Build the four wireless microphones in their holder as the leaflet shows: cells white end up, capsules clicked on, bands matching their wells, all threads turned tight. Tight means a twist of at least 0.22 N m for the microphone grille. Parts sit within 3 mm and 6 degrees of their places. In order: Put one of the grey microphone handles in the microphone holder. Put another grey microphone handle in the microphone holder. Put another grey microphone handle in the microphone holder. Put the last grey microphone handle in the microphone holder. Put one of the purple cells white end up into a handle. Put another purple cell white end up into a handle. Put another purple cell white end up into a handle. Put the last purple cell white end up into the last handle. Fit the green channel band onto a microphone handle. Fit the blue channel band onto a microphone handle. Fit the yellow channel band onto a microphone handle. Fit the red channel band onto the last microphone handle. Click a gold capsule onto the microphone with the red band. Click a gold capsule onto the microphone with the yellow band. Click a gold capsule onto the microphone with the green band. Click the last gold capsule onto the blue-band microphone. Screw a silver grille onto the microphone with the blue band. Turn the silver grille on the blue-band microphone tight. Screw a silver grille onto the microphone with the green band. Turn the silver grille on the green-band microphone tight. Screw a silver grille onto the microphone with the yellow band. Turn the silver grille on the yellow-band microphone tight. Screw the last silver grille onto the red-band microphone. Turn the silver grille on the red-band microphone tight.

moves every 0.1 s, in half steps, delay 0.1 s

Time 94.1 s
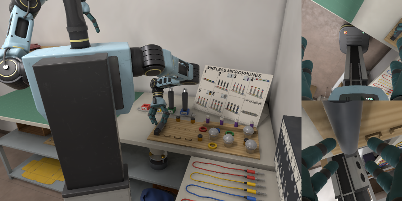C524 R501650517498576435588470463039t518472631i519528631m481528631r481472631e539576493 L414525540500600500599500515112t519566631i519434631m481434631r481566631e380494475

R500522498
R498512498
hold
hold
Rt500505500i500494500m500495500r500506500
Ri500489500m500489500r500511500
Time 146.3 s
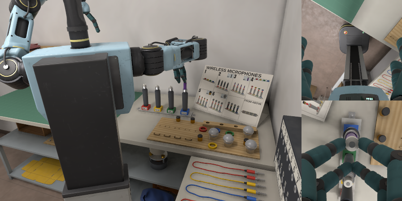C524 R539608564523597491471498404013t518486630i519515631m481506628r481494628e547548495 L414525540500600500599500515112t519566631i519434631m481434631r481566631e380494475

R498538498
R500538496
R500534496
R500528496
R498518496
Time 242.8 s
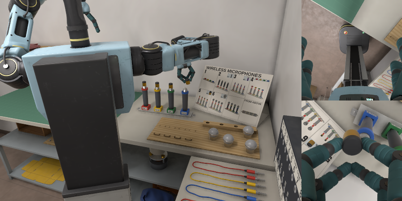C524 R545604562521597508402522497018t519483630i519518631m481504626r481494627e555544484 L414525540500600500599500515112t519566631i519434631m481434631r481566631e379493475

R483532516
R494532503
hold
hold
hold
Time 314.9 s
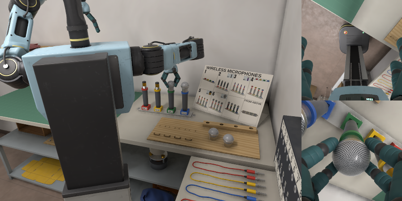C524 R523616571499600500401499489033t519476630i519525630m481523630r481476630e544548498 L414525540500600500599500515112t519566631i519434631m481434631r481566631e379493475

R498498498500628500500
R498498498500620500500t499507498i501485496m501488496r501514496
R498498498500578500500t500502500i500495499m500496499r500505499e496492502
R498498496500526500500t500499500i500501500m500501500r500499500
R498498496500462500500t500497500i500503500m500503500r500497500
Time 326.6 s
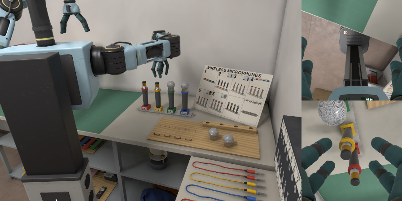C524 R508598572500600499442499418050t518467631i519533631m481533631r481467631e519543495 L395525559500600500600500498112t519566631i519434631m481434631r481566631e352493500

hold
hold
hold
hold
hold
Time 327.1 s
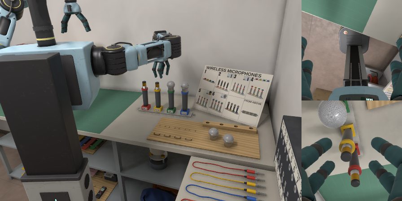C524 R509598571499600499442499418050t518467631i519533631m481533631r481467631e517543495 L397525559500600500600500498112t519566631i519434631m481434631r481566631e351493501

hold
hold
hold
hold
hold
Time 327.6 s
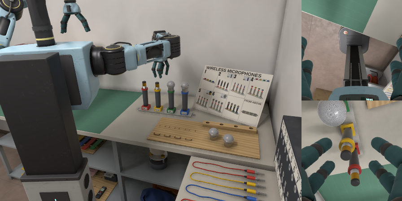C524 R509598571499600499442499418050t518467631i519533631m481533631r481467631e517543495 L396525559500600500600500498112t519566631i519434631m481434631r481566631e351493501

hold
R505500487500494500500
R515502472500486500500
R530510455500476500500
R539516442500468500500
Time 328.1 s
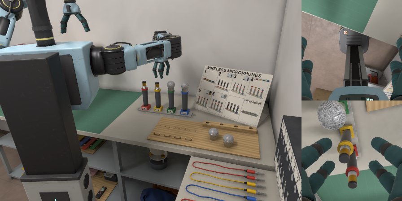C524 R510598569499600499447499415050t518467631i519533631m481533631r481467631e519543493 L396525559500600500600500498112t519566631i519434631m481434631r481566631e351493501

R547522431500462500500
R551524425500458500500
R553526422500456500500
R554526420500456500500
R556528418500456500500
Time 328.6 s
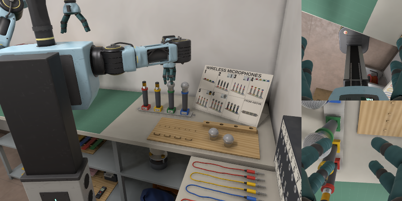C524 R522604554500600500475500403050t518467631i519533631m481533631r481467631e526545479 L396525559500600500600500498112t519566631i519434631m481434631r481566631e351493501

R556528418500456500500
R554528420498456500500
R554528420498454500500
R554528420500454498500
R556528418500454498500
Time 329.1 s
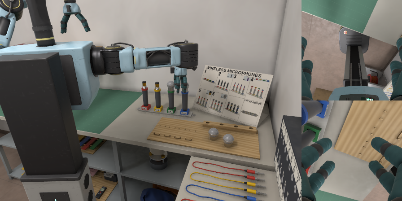C524 R535611536499600500510500400050t518467631i519533631m481533631r481467631e530546462 L396525559500600500600500498112t519566631i519434631m481434631r481566631e351493501

R556528418500456500500
R556528418500456500500
R556528420500456500500
R554528420500454500500e493504448 Le504502502
R554526420500454498500
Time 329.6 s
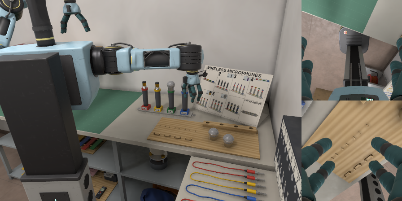C524 R548617518500600500543500410050t518467631i519533631m481533631r481467631e530546447 L396525559500600500600500498112t519566631i519434631m481434631r481566631e351493501

R554526420500454498500
R556528420500454500500
R556528420500456500500
R556528420500456500500
R556528420500454498500
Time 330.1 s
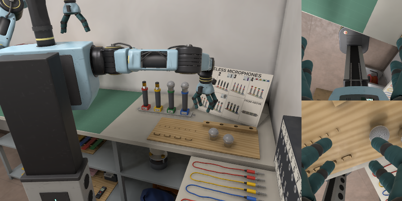C524 R561624501499600500572501431050t518467631i519533631m481533631r481467631e528546436 L396525559500600500600500498112t519566631i519434631m481434631r481566631e351493501

R556528418500454498500e494504477
R554528420500454498500e496508480
R554528420500456500500e495512486 Le506506501
R553528424500456500500t500499500i500501500m500501500
R549532429500460498500
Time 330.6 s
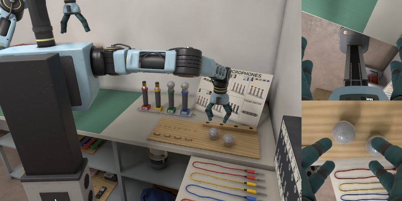C524 R574631484499600500592501460050t518467631i519533631m481533631r481467631e527546431 L396525559500600500600500498112t519566631i519434631m481434631r481566631e351494501

R542536436500464498500
R532538453500474498500
R519534468500482498500
R509522485
hold
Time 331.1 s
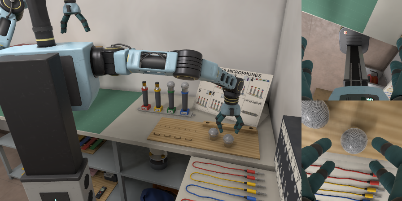C524 R583639473500600500598500481051t518466631i519534631m481534631r481467631e527549432 L396525559500600500600500498112t519566631i519434631m481434631r481566631e351494501

hold
hold
R498512498
R500528498
R500544498
R498548500
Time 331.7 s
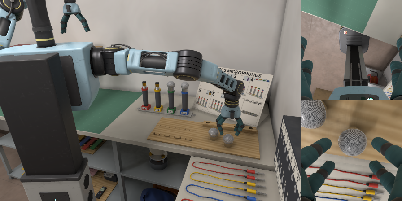C524 R583642472500600500598500482051t518466631i519534631m481534631r481467631e527550434 L396525559500600500600500498112t519566631i519434631m481434631r481566631e351494501

R498544500500500500500
R498536498
R498522498
hold
R498500496
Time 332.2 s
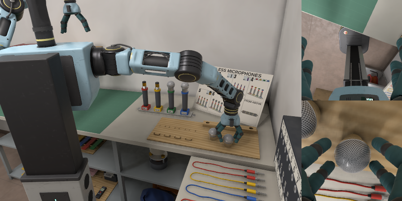C524 R583652472500600500598500482051t518466631i519534631m481534631r481467631e529552441 L396525559500600500600500498112t519566631i519434631m481434631r481566631e351494501

hold
R498498498t500506500i500494500m500494500r500506500
Rt500512500i500488500m500488500r500512500
Rt500512500i500488500m500488500r500512500
Rt500502499i500496499m500496499r500504499
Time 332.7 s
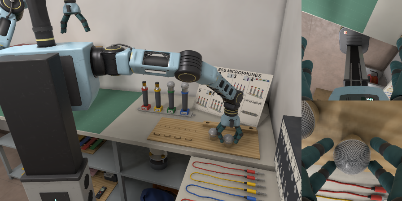C524 R583652472500600500598500482042t518471631i519529631m481529631r481471631e529552441 L396525559500600500600500498112t519566631i519434631m481434631r481566631e351494501

Rt500505498i500492497m500491497r500508497
Rt500509497i500485495m500484495r500515495
R498494498t500512496i500483494m500482494r500518494
R496478498t500511497i500484495
R494458501m500483495e493494471
R489434507500494500500e490488459
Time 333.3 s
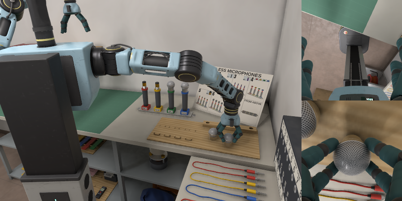C524 R583650472500600500598500482032t519476630i519524630m481525631r481476630e529552440 L396525559500600500600500498112t519566631i519434631m481434631r481566631e351494501

R480416520500488500500
R464414544500476500500
R448420565500468500500
R436432585500464500500 L498500498
R427440594500462500500
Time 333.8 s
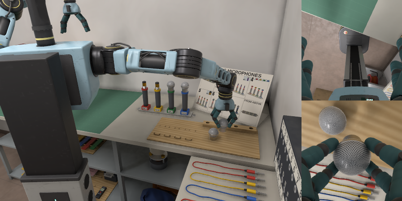C524 R576634481500600500600500497032t519476630i519524630m481525631r481476630e527547432 L396525559500600500600500498112t519566631i519434631m481434631r481566631e351493501

R423448598500462502500e506498520
R421452600500462502500e511504531
R421452600500462502500
R421454600500462502500
R421454600500462500500
